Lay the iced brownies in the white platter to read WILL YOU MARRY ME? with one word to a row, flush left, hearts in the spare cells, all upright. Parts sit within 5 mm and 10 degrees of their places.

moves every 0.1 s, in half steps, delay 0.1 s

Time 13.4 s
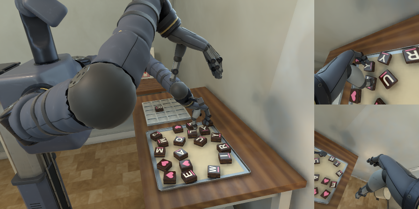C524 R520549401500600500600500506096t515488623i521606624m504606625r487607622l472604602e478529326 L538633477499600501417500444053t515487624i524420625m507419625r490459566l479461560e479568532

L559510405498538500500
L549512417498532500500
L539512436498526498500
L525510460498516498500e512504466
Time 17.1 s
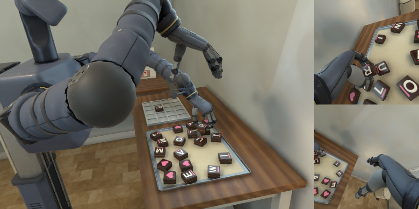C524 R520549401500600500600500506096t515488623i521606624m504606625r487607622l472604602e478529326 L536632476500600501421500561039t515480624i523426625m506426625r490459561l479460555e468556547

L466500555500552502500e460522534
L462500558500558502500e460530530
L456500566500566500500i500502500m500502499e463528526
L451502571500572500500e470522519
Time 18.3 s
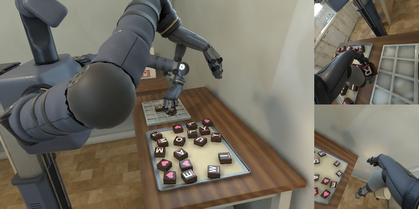C524 R521549401500600500600500506096t515488623i521606624m504606625r487607622l472604602e478529326 L503632525501600499569501573038t515480624i524427625m506427625r490459561l479460555e450563559

L451508573504574501500
L461508560504558503500
L475506540504538503500
L486504522502522500500
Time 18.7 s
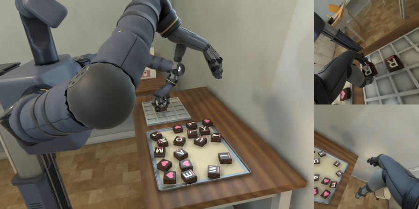C524 R520549401500600500600500506096t515488623i521606624m504606625r487607622l472604602e478529326 L492633541500600499596500527038t515480624i524427625m506427625r490459561l479460555e446562562

L496502510502510500500
L499500504502504500500
L500500500
hold
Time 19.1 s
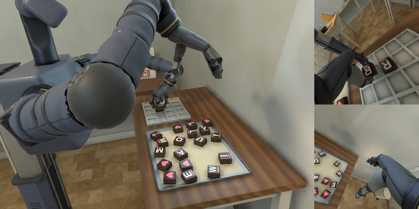C524 R520549401500600500600500506096t515488623i521606624m504606625r487607622l472604602e478529326 L490634544500600500599500516038t515480624i524427625m506427625r490459561l479460555e445562562

L500502500
L500516500
L500532498
L500540498
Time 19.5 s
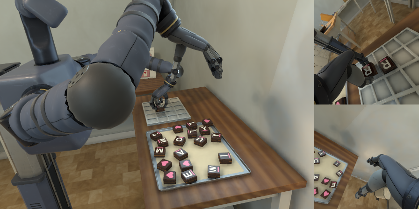C524 R520549401500600500600500506096t515488623i521606624m504606625r487607622l472604602e478529326 L490637544500600500599500516038t515480624i524427625m506427625r490459561l479460555e445562562

L500538500
L500526500t500499500i500501500m500501500
L500510500t500501500i500499500m500499500
L500502500t500502500i500498500m500498500
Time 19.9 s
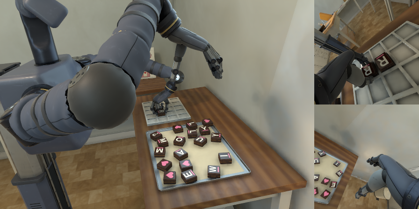C524 R521549401500600500600500506096t515488623i521606624m504606625r487607622l472604602e478529326 L490644543500600500599500516038t515480624i524427625m506427625r490459561l479460555e447565561

Lt500504500i500496500m500496500
hold
Li500497500r500500501l500500501
Lr500500502l500500502
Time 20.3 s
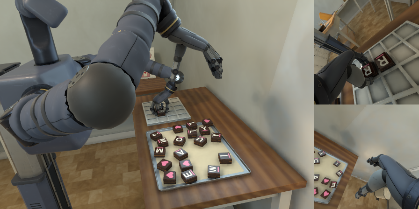C524 R520549401500600500600500506096t515488623i521606624m504606625r487607622l472604602e478529326 L490644543500600500599500516046t515483624i524423625m506423625r490459561l479460555e447565561

L498490500
L498478498
L499466494500496500500t500501500r500500502l500500501
L499462482500490500500t500503500i500497500m500497500
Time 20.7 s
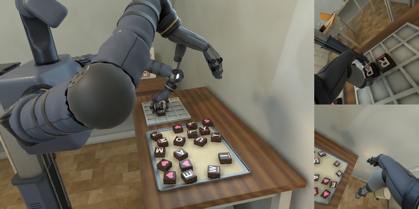C524 R520549401500600500600500506096t515488623i521606624m504606625r487607622l472604602e478529326 L490641543500600500599500517047t515484624i524422625m506422625r490459563l478460557e446564561

L501466456500472500500r500500502l501501502e498486502
L500472429500454500500i500498500r500500502e498488502
L500484405500438500500e493496503
L499494388500426500500e493504503
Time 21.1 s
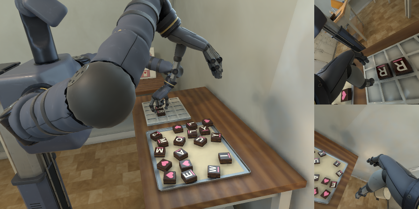C524 R520549401500600500600500506096t515488623i521606624m504606625r487607622l472604602e478529326 L490634531500600501591499541052t515487624i524419625m507420625r490460566l479461559e445562562

L500498380498420500500e487504506
L498500378498418500500e487502506
L498502378498418500500
L498504378498420500500
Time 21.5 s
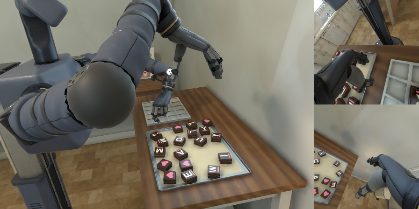C524 R520549401500600500600500506096t515488623i521606624m504606625r487607622l472604602e478529326 L491633505500600501552499586053t515487624i524419625m507419625r490460566l479461559e444562563

L500508382498422498500
L501510389498426498500
L498510402498436498500e527496486
L500512419498446498500
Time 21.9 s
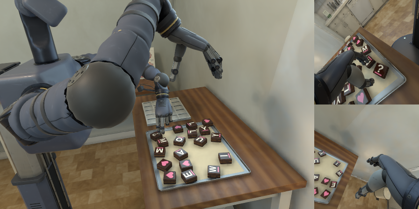C524 R520549401500600500600500506096t515488623i521606624m504606625r487607622l472604602e478529326 L491635481499600501497499600053t515487624i524419625m507419625r490460566l479461559e444564562

L500508443496464497500
L497506467498480498500
L498504486498490500500
hold
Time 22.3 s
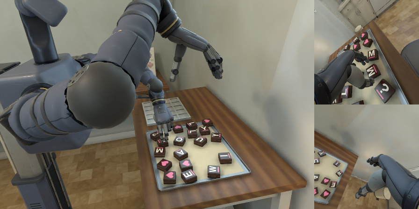C524 R520549401500600500600500506096t515488623i521606624m504606625r487607622l472604602e478529326 L491637470500600501474499596053t515487624i524419625m507419625r490460566l479461559e450563559

hold
hold
L502512500
L502526500t500497500i500504500m500503500
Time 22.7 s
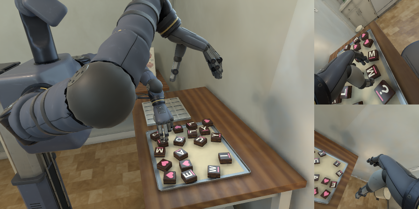C524 R520549401500600500600500506096t515488623i521606624m504606625r487607622l472604602e478529326 L491637470500600500473500596053t515487624i524419625m507419625r490460566l479461559e450563559

L500530500t501495500i500502500m500501500r500500499
L500526500t500497500i500503500m500503500r500501500
L500518500t500496500i500505500m500504500r500500501
L500512500t500496500m500504500r500500501
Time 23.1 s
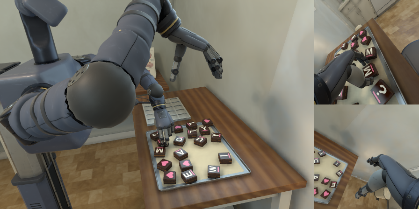C524 R520549401500600500600500506096t515488623i521606624m504606625r487607622l472604602e478529326 L491643470500600500473500596046t515483624i524422625m506422625r490460566l479461559e451566558

Li500505500m500504500
Lt500501500i500500499m500504500
L500502500t500497500i500502500m500501500r500500499
Lt500495500r500500497l500500498
Li500503500
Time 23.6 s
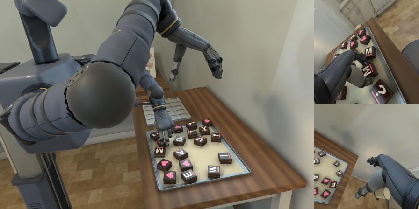C524 R520549401500600500600500506096t515488623i521606624m504606625r487607622l472604602e478529326 L491644470500600500473500596041t515482624i524426625m506426625r490460566l479461559e451567558

Lm500502500r500500497l500500497
hold
Lr500499498l500499498
L500500500t501496499
L498488500
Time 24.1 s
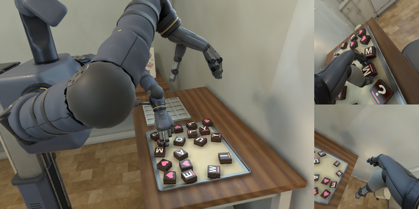C524 R520549401500600500600500506096t515488623i521606624m504606625r487607622l472604602e478529326 L491644470500600500473500596040t515481625i524427625m507426625r490459562l478460556e451567558

L498474502
L499462508
L497454518
L493456543
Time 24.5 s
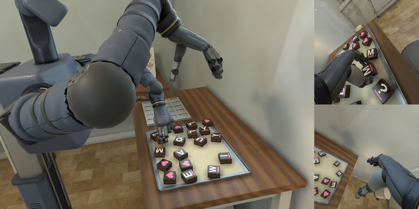C524 R521549401500600500600500506096t515488623i521606624m504606625r487607622l472604602e478529326 L491638471500600500473500596039t515480624i524427625m507426625r490459561l478460555e450565559

L486466571500502500500
L482480596500504500500
L479492614
L480498620502502500500t500496500i499503500r500500499
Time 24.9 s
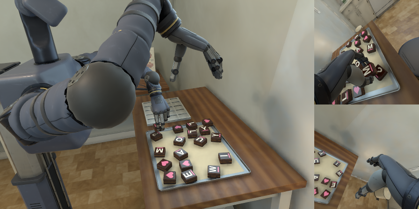C524 R520549401500600500600500506096t515488623i521606624m504606625r487607622l472604602e478529326 L488632488500600500475500597039t515480624i524427625m507426625r490459561l478460555e434562566

L480500620502504500500
L479500622500504500500
L477502622500504500500
L479502622502504500500i500503499m500502499
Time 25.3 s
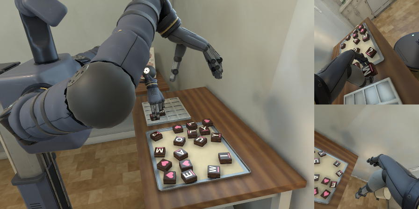C524 R520549401500600500600500506096t515488623i521606624m504606625r487607622l472604602e478529326 L482632515500600499477501597038t515480625i523427626m507426625r490459561l478460555e413560569

L479500622502504500500e456498499
L479500622e464504498
Re502504502 L480500620500504500500e476504498
L480500620e489500496
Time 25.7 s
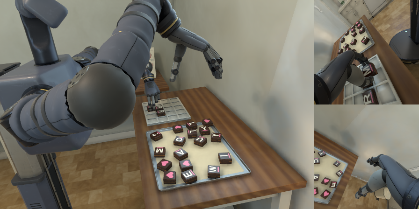C524 R520549401500600500600500506096t515488623i521606624m504606625r487607622l472604602e478530326 L477632542501600500479501598037t515480625i524428625m507427625r490459561l478460555e402559569

L480502620502504502500
L478506618502504502500
L481508614502504500500
L483508599
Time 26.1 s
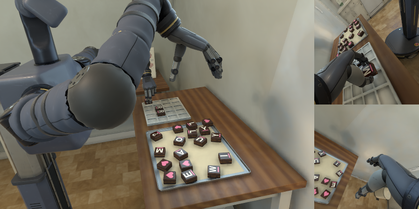C524 R520549401500600500600500506096t515488623i521606624m504606625r487607622l472604602e478530326 L472632568500600499482501598037t515480625i524428625m507427625r490459561l478460555e401559569

L487508577502502500500
L492506549
L496504526
L498502512
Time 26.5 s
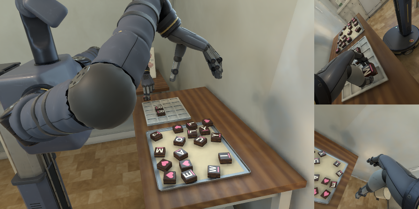C524 R520549402500600500600500506096t515488623i521606624m504606625r487607622l472604602e478530326 L469634583501600499483501599037t515480625i524428625m507427625r490459561l478460555e407560569

hold
hold
L500516498502502500500
L500532498t499496499m500501500
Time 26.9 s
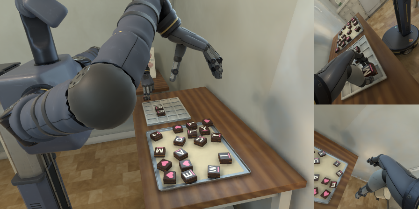C524 R520549401500600500600500506096t515488623i521606624m504606625r487607622l472604602e478530326 L469634584501600500483500599037t515480625i524428625m507427625r490459561l478460555e407560569

L500540500500502500500
L500540500t500497499i500502500
L500526500t501499500i500501500m500501500
L500510500t501501501i500499500m500499500
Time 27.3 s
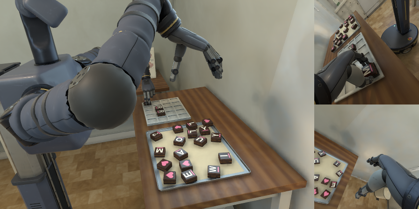C524 R521549402500600500600500506096t515488623i521606624m504606625r487607622l472604602e478530326 L469643584500600500484500599037t514480624i524428625m507427625r490459561l478460555e411561569

L500502500t501502501i500498500m500498500
Lt500503500i500496500m500496500
Lt500504500i500496500
Lr500500501
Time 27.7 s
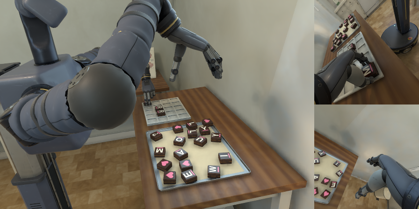C524 R520549401500600500600500506096t515488623i521606624m504606625r487607622l472604602e478530326 L469643584500600500484500599043t515482625i524425625m507424625r490459561l478460555e412561569

Lm500499500r500500502l500500502
L500498500i500499500m500499500l501501502
L498488500r500500502l500500502
L498478500r500500502
L501468492500502500500r500500502l500500502
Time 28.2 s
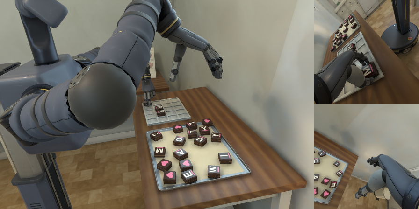C524 R520549401500600500600500506096t515488623i521606624m504606625r487607622l472604602e478530326 L469643584500600500484500599048t515485625i524422625m507422625r490459563l478460557e411561569

L503464480500508500500t500502499i500497500m500497500r500500502
L506466454500518502500
L508472426500530502500t500502500
L513484401500540500500
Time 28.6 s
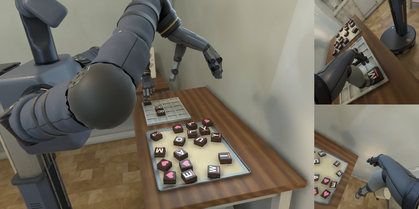C524 R520549402500600500600500506096t515488623i521606624m504606625r487607622l472604602e478530326 L470635579500600500491500600051t515486624i524420625m507420625r490459565l478460559e408560569

L516494383500546500500
L517498375498550500500
L515500375498552502500
L515500375500550502500
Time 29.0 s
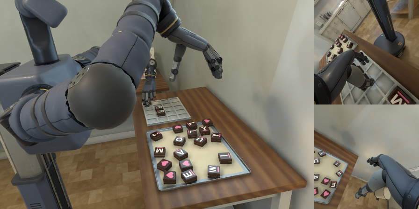C524 R520549401500600500600500506096t515488623i521606624m504606625r487607622l472604602e478530326 L474633555500600501525499597053t515487625i524419625m507419625r490459565l478460559e410560569

L517500375500550500500
L517500375498550500500e581508489
L515500375498550500500e595506480
L517498375498550500500e600508472
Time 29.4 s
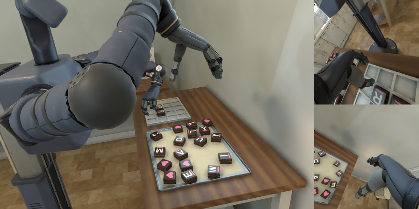C524 R520549401500600500600500506096t515488623i521606624m504606625r487607622l472604602e478530326 L477634527500600501560500580053t515487625i524419625m507419625r490459565l478460559e425562568

L516500373498550500500e613512458
L516500373500552500500
L515498375500550500500
L517500375498550500500
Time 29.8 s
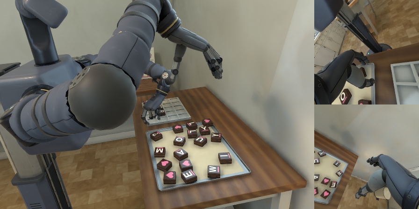C524 R520549401500600500600500506096t515488623i521606624m504606625r487607622l472604602e478530326 L481633499500600501586500550053t515487625i524419625m507419625r490459565l478460559e450565559

L515504375498550500500e612514399
L515508377500550500500e605512386
L516510383500548500500e589516379
L511510396498540500500e567514390
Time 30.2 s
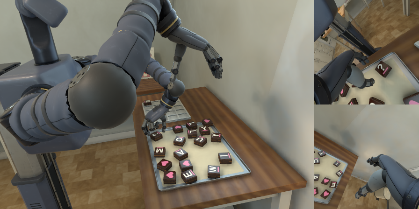C524 R520549402500600500600500506096t515488623i521606624m504606625r487607622l472604602e478529326 L485634472500600501599500514053t515487625i524419625m507419625r490459565l478460559e475568538

L508510418498532500500e546510410
L507508448500522500500
L503506472500512500500
hold
